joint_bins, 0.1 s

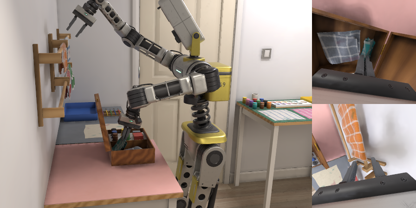R joints 117 30 -65 57 75 -100 -65, 594 -243 627, 61 6 -79, 79 -1 61, 42. L joints 77 -2 -108 96 55 -78 16, 364 -87 105, 32 -2 -95, 95 0 32, 3. Torso joints 486. Base. Camera 572 1535 716, -22 -94 -25, -98 22 2

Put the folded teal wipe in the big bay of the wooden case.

128 128 128 128 128 128 128 97 127 128 127 129 127 128 130 0 128 128 128 128
